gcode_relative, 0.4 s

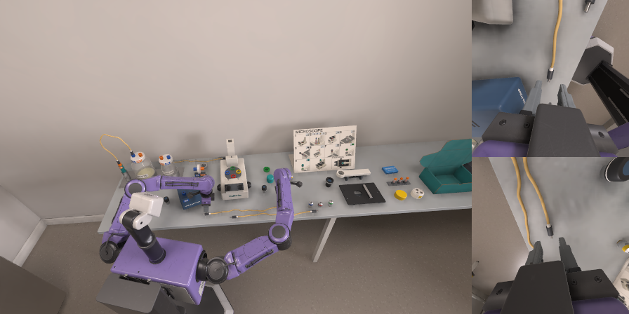R 566 -504 79, 3 -13 -99, 96 26 0, 34. L 438 -61 79, -4 13 -99, -96 -27 0, 34. Base. Camera -266 -447 1185, 71 18 -68, 20 -98 -6

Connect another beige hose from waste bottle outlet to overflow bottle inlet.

T1 G91 G1 X0.1 Y0.1 Z-15.5 A0.0 B0.0 C0.3 S34.4
T2 G91 G1 X-0.2 Y0.9 Z-14.7 A0.0 B0.0 C-0.3 S34.4
